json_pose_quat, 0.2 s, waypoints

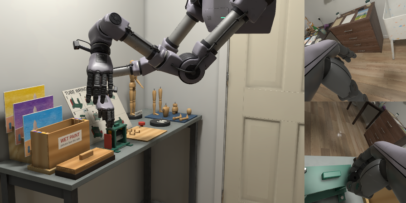R 443 -384 125, -1 -1 -100, -10 99 0, 18, tips 15 29 124, 22 62 125, 5 63 126, -12 43 56, -28 40 51. L 597 198 373, 12 -2 -99, -13 -99 0, 96, tips 15 12 123, 26 -105 124, 5 -106 125, -16 -106 122, -40 -102 103. Base. Camera 760 1426 601, -28 -94 -20, -96 28 0
{"right": {"position": [0.443, -0.384, 0.125], "rotation": [0.005, 0.052, -0.999, 0.002], "gripper": 0.018, "thumb": [0.015, 0.029, 0.124], "index": [0.022, 0.062, 0.125], "middle": [0.005, 0.063, 0.126], "ring": [-0.012, 0.043, 0.056], "little": [-0.028, 0.040, 0.051]}, "left": {"position": [0.597, 0.198, 0.373], "rotation": [0.005, 0.996, -0.065, 0.059], "gripper": 0.096, "thumb": [0.015, 0.012, 0.123], "index": [0.026, -0.105, 0.124], "middle": [0.005, -0.106, 0.125], "ring": [-0.016, -0.106, 0.122], "little": [-0.040, -0.102, 0.103]}, "base": [0.000, 0.000, 0.000]}

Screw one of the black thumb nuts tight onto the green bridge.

{"right": {"position": [0.443, -0.383, 0.124], "rotation": [0.002, -0.203, -0.979, 0.002], "gripper": 0.003, "thumb": [0.017, 0.048, 0.118], "index": [0.021, 0.053, 0.122], "middle": [0.005, 0.053, 0.122], "little": [-0.027, 0.040, 0.051]}}
